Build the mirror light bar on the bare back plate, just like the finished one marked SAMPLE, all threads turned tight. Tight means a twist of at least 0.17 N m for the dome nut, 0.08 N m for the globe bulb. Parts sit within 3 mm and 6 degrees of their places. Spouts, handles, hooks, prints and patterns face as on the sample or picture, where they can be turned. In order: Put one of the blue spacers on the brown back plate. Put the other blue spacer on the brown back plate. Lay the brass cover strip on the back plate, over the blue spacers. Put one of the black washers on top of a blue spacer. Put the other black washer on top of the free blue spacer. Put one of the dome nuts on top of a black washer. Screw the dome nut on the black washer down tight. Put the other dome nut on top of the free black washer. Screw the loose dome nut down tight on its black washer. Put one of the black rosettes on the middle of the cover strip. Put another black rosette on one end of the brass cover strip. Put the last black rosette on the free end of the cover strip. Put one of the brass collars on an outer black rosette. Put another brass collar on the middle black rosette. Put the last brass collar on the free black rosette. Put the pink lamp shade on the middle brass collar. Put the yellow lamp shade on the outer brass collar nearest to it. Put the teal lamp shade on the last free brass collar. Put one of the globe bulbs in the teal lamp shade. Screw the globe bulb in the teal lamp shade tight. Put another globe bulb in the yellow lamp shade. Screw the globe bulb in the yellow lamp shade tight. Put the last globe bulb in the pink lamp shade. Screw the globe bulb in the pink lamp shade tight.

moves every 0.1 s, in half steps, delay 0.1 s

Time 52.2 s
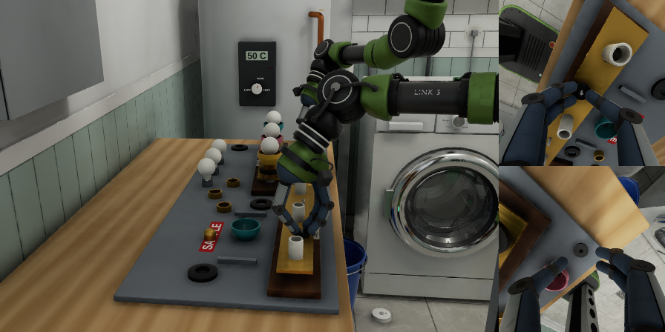C520 R548604616500600500574500567040t500471645i512528646m488528646e600529553 L522601448500600500404500471011t500513645i512485647m488485647e614529414

hold
hold
R500508496 Lt500492497i500507497m500507497
R500520494 Lt500499499i500501499m500502499
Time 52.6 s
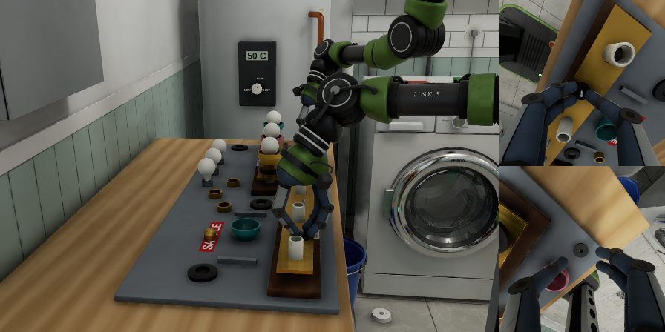C520 R548604616500600500574500567040t500471645i512528646m488528646e600529553 L522602448500600500404500471011t500513645i512485647m488485647e614529414

R500530494 Lt500507501i500495500m500495500
R500534496 Lt500510501i500493500m500493500
R502532498 Lt500510501m500492500
R502524498 Lm500495500
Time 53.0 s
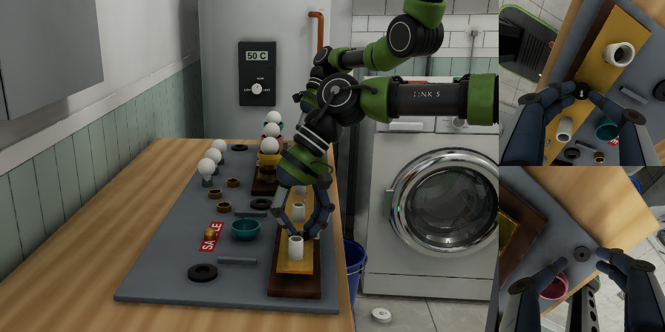C520 R548610615500600500574500567040t500471645i512528646m488528646e600528554 L522602448500600500404500471022t500520645i512481646m488481647e614529414

R502514498 Lt500502500m500498500
hold
Lt500499500
hold
